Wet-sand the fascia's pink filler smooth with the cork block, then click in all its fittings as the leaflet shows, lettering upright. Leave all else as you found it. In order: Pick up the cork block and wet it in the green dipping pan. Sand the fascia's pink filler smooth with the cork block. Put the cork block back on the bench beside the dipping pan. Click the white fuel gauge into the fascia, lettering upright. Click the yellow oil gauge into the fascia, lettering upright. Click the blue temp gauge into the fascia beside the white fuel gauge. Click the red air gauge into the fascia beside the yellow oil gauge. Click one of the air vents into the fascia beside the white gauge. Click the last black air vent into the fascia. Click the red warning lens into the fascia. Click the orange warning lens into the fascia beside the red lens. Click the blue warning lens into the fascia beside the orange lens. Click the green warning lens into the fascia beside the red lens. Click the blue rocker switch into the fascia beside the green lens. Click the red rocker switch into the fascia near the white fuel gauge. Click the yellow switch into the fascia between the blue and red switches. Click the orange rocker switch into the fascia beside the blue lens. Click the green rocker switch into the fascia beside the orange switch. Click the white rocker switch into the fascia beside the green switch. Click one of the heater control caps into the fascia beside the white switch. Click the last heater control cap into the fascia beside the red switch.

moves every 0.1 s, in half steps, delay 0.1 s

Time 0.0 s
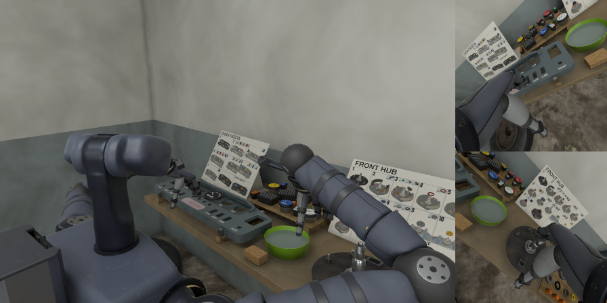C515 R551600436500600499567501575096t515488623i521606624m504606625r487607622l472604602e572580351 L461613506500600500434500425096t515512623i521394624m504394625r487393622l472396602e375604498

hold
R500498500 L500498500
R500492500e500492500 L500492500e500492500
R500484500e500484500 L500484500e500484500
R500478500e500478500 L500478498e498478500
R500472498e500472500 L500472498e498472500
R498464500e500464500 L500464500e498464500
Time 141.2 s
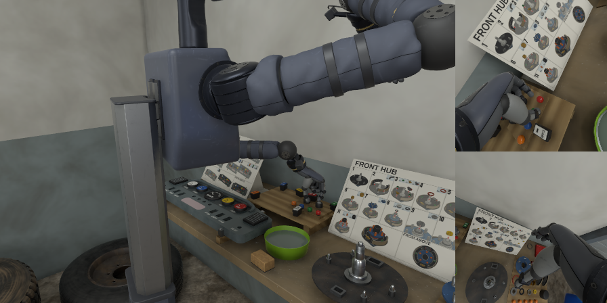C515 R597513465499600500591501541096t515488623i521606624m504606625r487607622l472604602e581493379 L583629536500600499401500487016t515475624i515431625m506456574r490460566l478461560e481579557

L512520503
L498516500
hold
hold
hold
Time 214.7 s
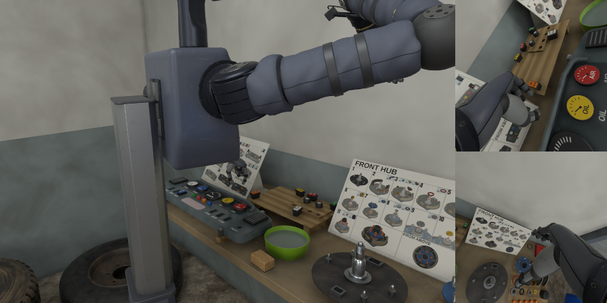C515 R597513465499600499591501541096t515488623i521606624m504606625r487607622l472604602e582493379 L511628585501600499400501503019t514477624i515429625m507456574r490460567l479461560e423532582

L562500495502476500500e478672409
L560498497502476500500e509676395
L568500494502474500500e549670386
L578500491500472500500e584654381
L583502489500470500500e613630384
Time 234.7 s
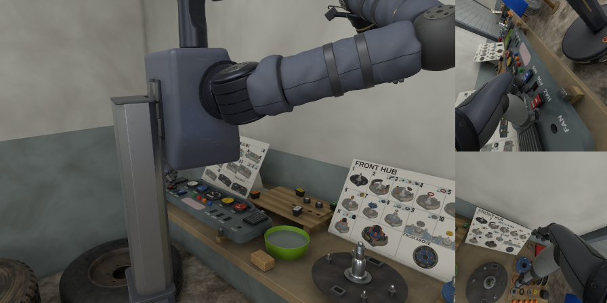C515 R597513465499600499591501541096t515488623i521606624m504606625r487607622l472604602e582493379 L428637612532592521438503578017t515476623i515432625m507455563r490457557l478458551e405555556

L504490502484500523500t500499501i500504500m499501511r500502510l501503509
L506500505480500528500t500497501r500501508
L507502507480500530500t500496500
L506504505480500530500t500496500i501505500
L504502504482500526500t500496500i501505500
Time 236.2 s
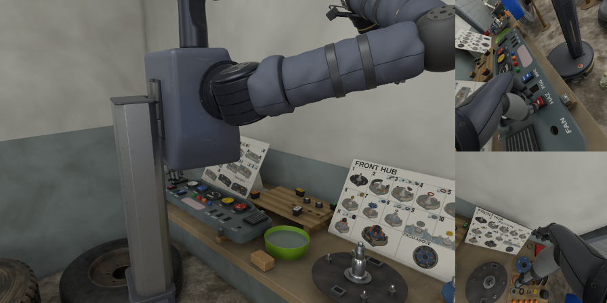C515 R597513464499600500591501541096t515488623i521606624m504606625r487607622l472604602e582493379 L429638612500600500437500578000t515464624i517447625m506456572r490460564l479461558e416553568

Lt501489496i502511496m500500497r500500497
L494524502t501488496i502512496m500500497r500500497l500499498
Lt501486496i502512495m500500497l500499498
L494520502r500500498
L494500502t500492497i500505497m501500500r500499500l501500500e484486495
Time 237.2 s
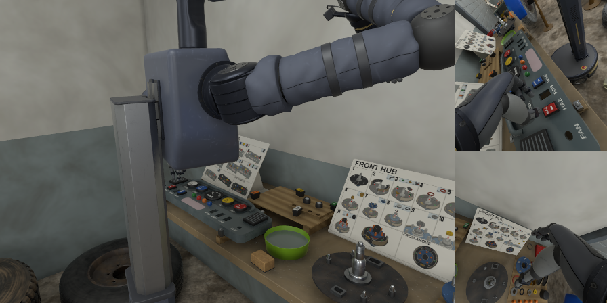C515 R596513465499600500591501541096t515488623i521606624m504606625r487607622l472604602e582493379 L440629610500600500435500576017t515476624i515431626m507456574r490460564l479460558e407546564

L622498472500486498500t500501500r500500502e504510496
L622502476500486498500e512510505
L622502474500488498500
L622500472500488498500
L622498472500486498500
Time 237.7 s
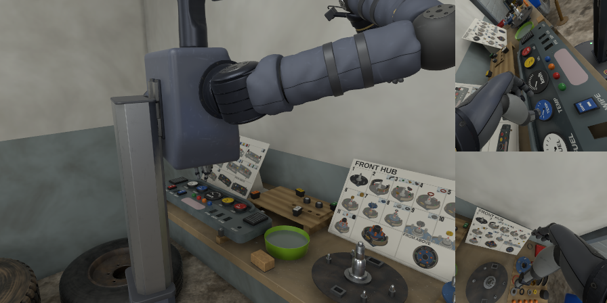C515 R596513465499600499591501541096t515488623i521606624m504606625r487607622l472604602e582493379 L473628602500600500426500568018t515477624i515430626m506456574r490460566l479461560e411550566

L624498472500484498500
L624500474500482500500e542518523
L623502478502478500500
L623500484502470498500
L625500485500462498500
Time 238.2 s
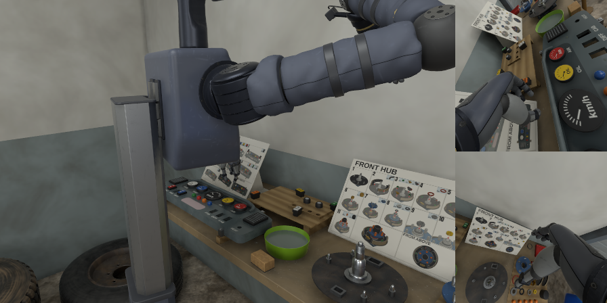C515 R597513465499600499591501541096t515488623i521606624m504606625r487607622l472604602e582493379 L506628594500600500414500552019t515477624i515430626m506456574r490460566l479461560e423556571

L625500487500456498500
L626500491502450498500
L628498493502448498500
L628498493502446498500
L626500493502446500500
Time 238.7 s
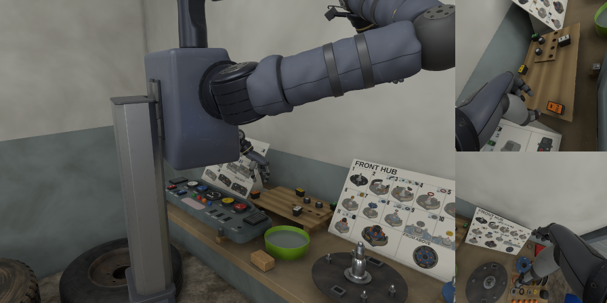C515 R597513465499600499591501541096t515488623i521606624m504606625r487607622l472604602e581493379 L540628591500600500400500509019t515477624i515430626m506456574r490460566l479461560e442568571

L626500493502446500500e605560465
L626500493502448498500e617556454
L622502494502450500500
L604504493502456500500
L582508495502464500500
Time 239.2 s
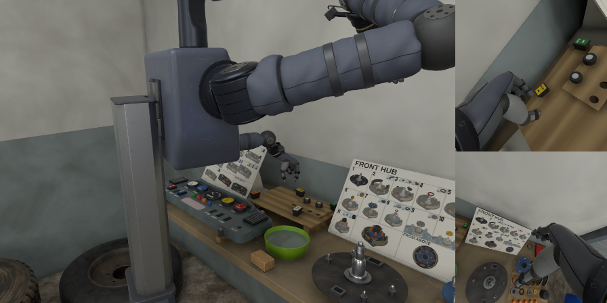C515 R597513465499600499591501541096t515488623i521606624m504606625r487607622l472604602e582493379 L572628589501600499407500463019t515477624i515430626m506456574r490460566l479461560e472580560

L546518498502480500500
L516522501502492500500
L500518502
hold
hold
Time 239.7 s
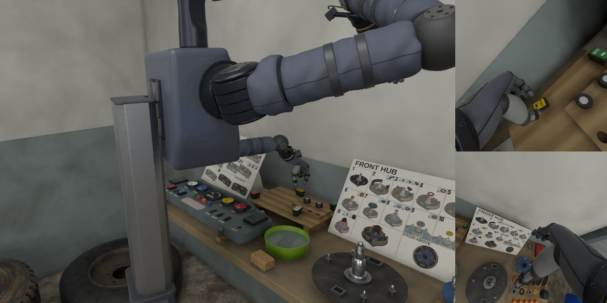C515 R596513465499600499591501541096t515488623i521606624m504606625r487607622l472604602e582493379 L578632589501600500411501454019t515477624i515430626m506456574r490460566l479461560e479581556

hold
L500514500500500502500
L498526502
L500530502
L500530502
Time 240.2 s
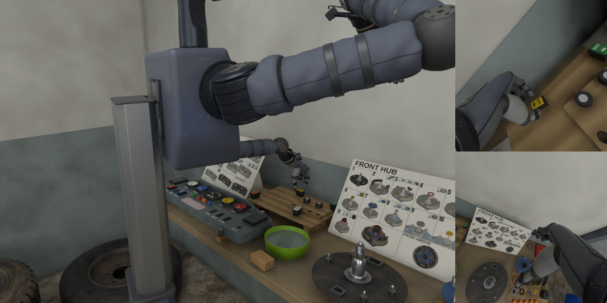C515 R597513465499600500591501541096t515488623i521606624m504606625r487607622l472604602e582493379 L578636589500600500411500454019t515477624i515430626m506456574r490460566l479461560e480581555

L500524502
L500514500
L500506498
hold
hold
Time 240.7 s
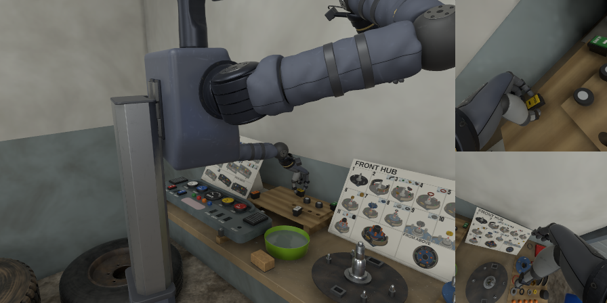C515 R597513465499600500591501541096t515488623i521606624m504606625r487607622l472604602e582493379 L578640589500600500411500454019t515477624i515430626m506456574r490460566l479461560e481582554

Lt500495500i500505500
Li500506500
Lt500495500i500506500
Li500503499
Lt501493498i501508498m500500499r500500499l500500499
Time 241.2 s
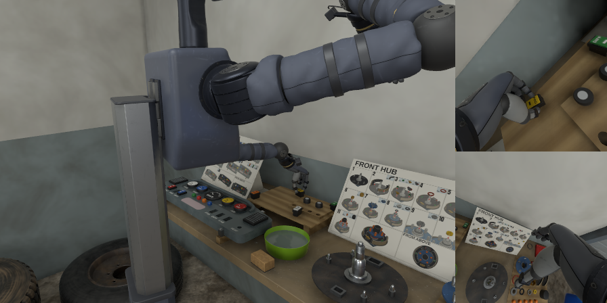C515 R597513465499600500591501541096t515488623i521606624m504606625r487607622l472604602e582493379 L578640589500600500411500454011t515472625i515435626m506456574r490460566l479461560e481582554

Lt501487496i502513496m500500497r500500497l500500497
Lt501485496i502514496l501500497
Lt501486496m500500497r500500497
Lt501486496i502514495m500500497r500500497l501499498
Lm500500497l501500498
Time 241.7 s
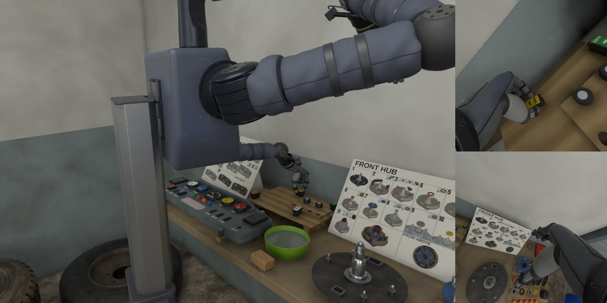C515 R597513465499600500591501541096t515488623i521606624m504606625r487607622l472604602e582493379 L578640589500600500411500454009t515470624i515437625m507456570r490460562l479460556e481582554

Lm500500497r500500497l500500498
L500496500i502514496m500500497l500500498
L500472500m500500497r500499497l500500498
L496448500
L470438503500490500500m500500497l500499498
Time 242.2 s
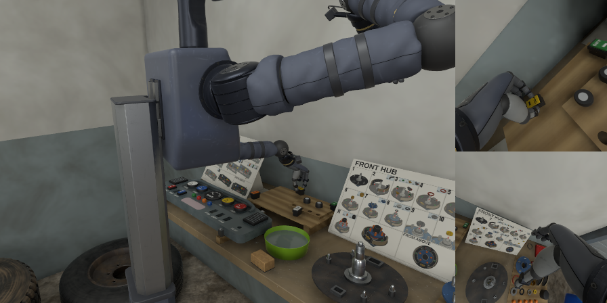C515 R597513465499600500591501541096t515488623i521606624m504606625r487607622l472604602e582493379 L578634589500600500411500454009t515470624i515437625m507456565r490459558l479460553e479581555

L438444505500478502500m500499498r499499498
L404466508500466500500
L379488512500456500500
L367500513500452500500m500500499r500498499l500499499
L367500513500452500500
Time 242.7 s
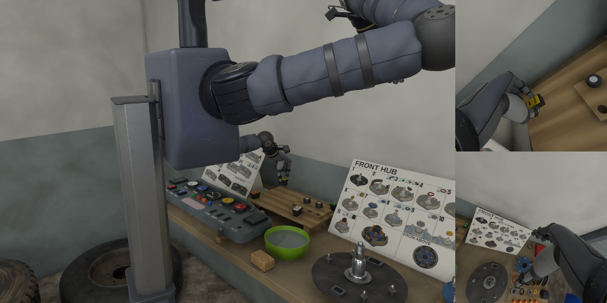C515 R597513465499600500591501541096t515488623i521606624m504606625r487607622l472604602e582493379 L552626592500600501430501428009t515470624i515437625m507455563r490458556l478459551e457585552

L366502511500452502500
L366502511500452502500
L366502511498450502500
L366502511498450502500
L365502513500452502500
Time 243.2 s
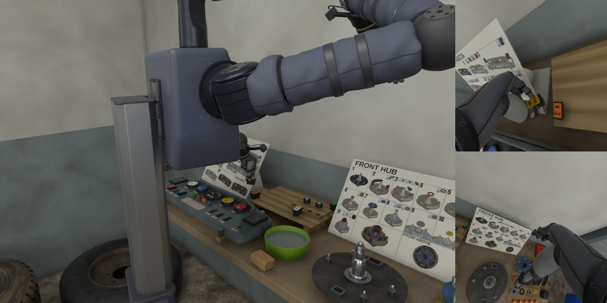C515 R597513465499600500591501541096t515488623i521606624m504606625r487607622l472604602e582493379 L516626595500600500469500405009t515470624i515437625m507455562r490457556l478458551e434586540

L365502513500452502500e434490449
L364500511500450502500e440488449
L366502511500450500500e449488444
L367502513500452502500e457488445
L364500511500452502500e464488449
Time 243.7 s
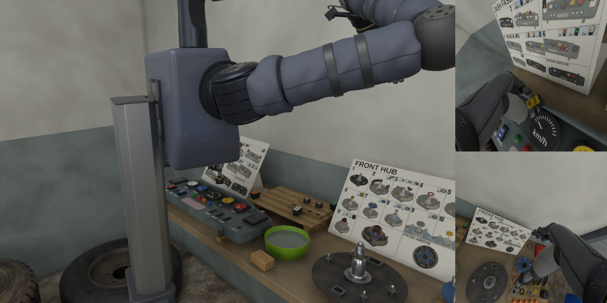C515 R597513465499600500591501541096t515488623i521606624m504606625r487607622l472604602e582493379 L480626599500600500513500401009t515470624i515437625m507455562r490457556l478458551e418583526

L364500511500452502500e470488452
L366502511500452502500e476488458
L370502511500452500500e481490465
L378504510500456500500e486492473
L406518508500466502500e496498480
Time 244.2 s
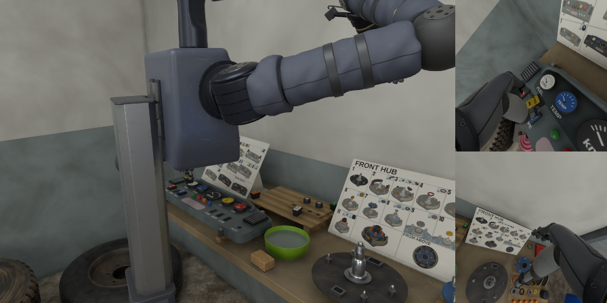C515 R597513465499600500591501541096t515488623i521606624m504606625r487607622l472604602e582493379 L445626603501600500554500416009t515470624i515437625m507455562r490457556l478458551e411580515

L436534507500476502500e503502488
L468538505
L490532501500496502500
L500518500
hold
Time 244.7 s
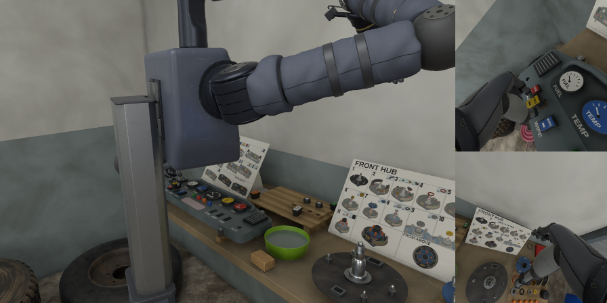C515 R597513465499600500591501541096t515488623i521606624m504606625r487607622l472604602e582493379 L436634604500600500564500423009t515470624i515437625m507455562r490457556l478458551e412581513

hold
hold
L502506498502500500500
L502512498504500498500
L502512498
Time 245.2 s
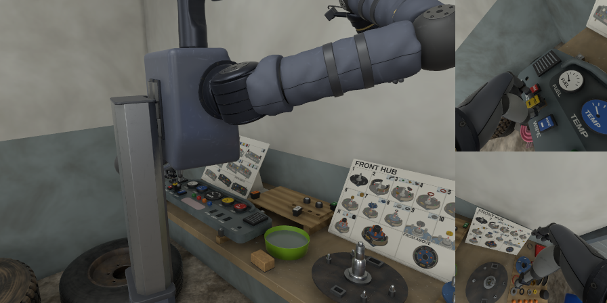C515 R597513465499600500591501541096t515488623i521606624m504606625r487607622l472604602e582493379 L436636604500600501563501423009t515470624i515437625m507455562r490457556l478458551e413581512

L500510500
L500514500
L498520500
L500520500
L502514500
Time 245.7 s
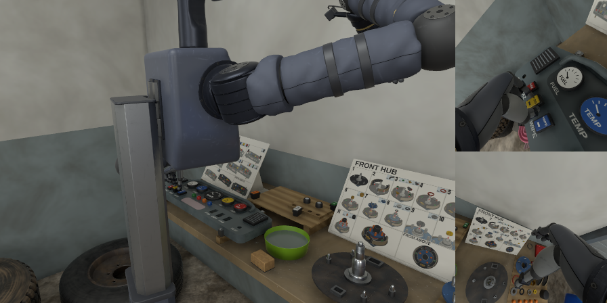C515 R597513465499600500591501541096t515488623i521606624m504606625r487607622l472604602e582493379 L436640604500600502563501423009t515470624i515437625m507455562r490457556l478458551e414582512

L500508500
L500502500
hold
hold
Lt500493498i501507498
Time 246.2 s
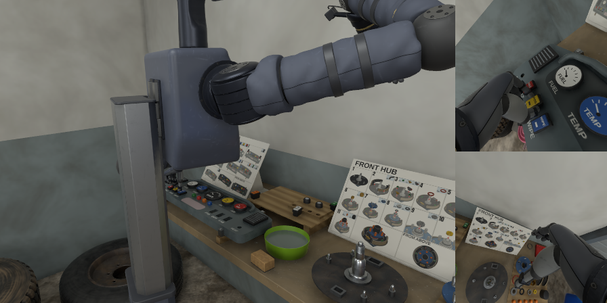C515 R597513465499600500591501541096t515488623i521606624m504606625r487607622l472604602e582493379 L436641604500600502563501423009t515470624i515436625m507455562r490457556l478458551e414582512

Lt500499500i500501500
Lt500502500i500499500
Lt500503500i500498500
Lt500504500i500497500
Lt500504500i500496500
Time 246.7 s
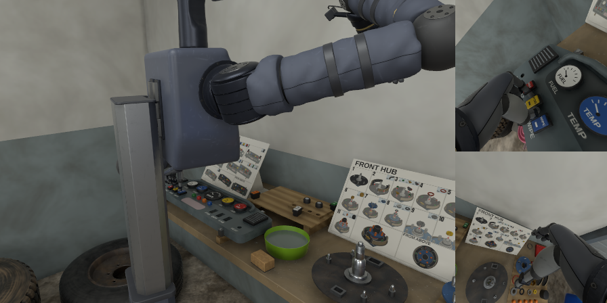C515 R597513465499600500591501541096t515488623i521606624m504606625r487607622l472604602e582493379 L436641604500600502563501423014t515473624i515433625m507455562r490457556l478458551e414582512

Lm500500501r500501501l500500501
Lm500501506r500502504l500502504
Lm500500507l500501503
Lm500500506r500501507l501502505
L500488500m499500506r500501505l501500503
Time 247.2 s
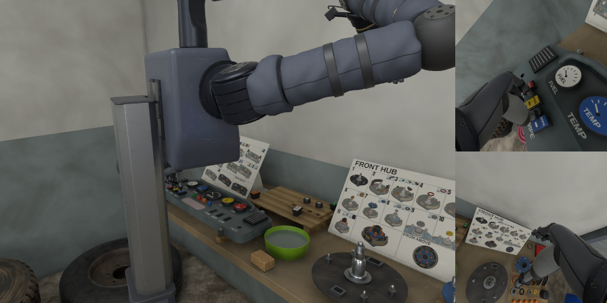C515 R597513465499600500591501541096t515488623i521606624m504606625r487607622l472604602e582493379 L436641604500600502563501423018t514476624i515430626m507456569r490459560l478460555e414582512

L500464500m499501504r500500504l500500503
L500460500m500501503r500500502l500500502
Lm500500502r500500502
L500498500498500500500t501496500i500506500l501501502
L500504500
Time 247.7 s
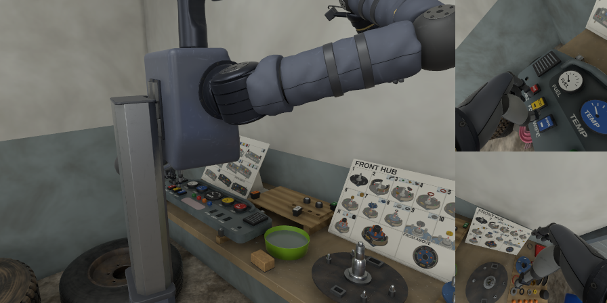C515 R597513465499600500591501541096t515488623i521606624m504606625r487607622l472604602e582493379 L436635604500600501563501423017t515475624i515431626m506457574r490460565l478461558e413581512

L500504500498500500500t500496500i500506500e495496506
L500504498t500497501i500506500
L498506498498500502500t500497500i501506500
L498508498t500496500i501506500
L500512500500500500500t500495500i501505500
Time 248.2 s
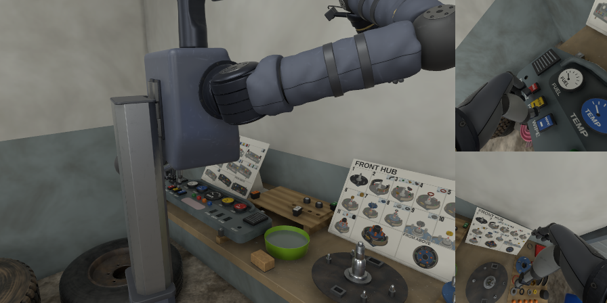C515 R597513465499600500591501541096t515488623i521606624m504606625r487607622l472604602e582493379 L436636604499600500563500423006t515470624i516441626m506456574r490460566l479461559e413581513

L500518500
L500518500t500495500
L502518500t500498499i500502499
L502520498t501491497i501508497m500500498r500500499l500500499
L502522498t501490497i502509497m500500497r500500497l500500498
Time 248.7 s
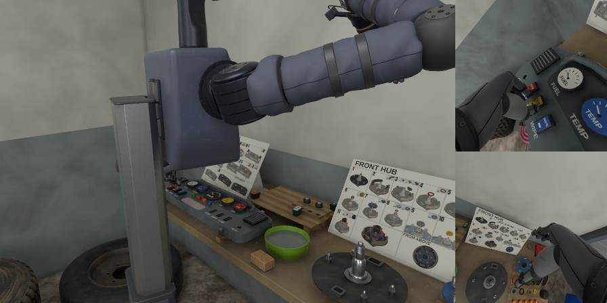C515 R597513464499600500591501541096t515488623i521606624m504606625r487607622l472604602e582493379 L436638604499600501563502423000t515465624i516445625m506456574r490460566l479461559e414582513

Li502510497m500500497l501500497
Lt501491497i502512496m500500497r500500497
Lt501490497i502513496m500500497r500500497l500499498
Lt501489496i502514495m500500497l500499498
Lt501487495m500500497r500500497l500499498
